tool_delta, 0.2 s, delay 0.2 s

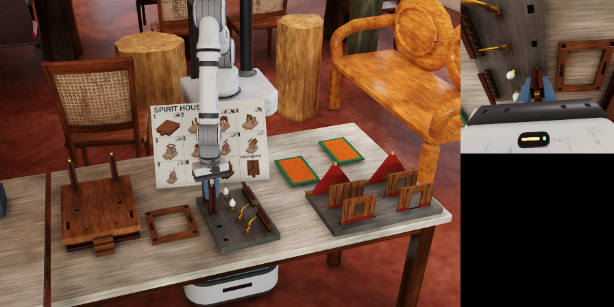R -81 1003 1387, 0 100 0, -95 0 -32, 22. Base. Camera 1105, -1 52 85, 100 2 0

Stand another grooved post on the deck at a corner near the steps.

R500500478500500500479
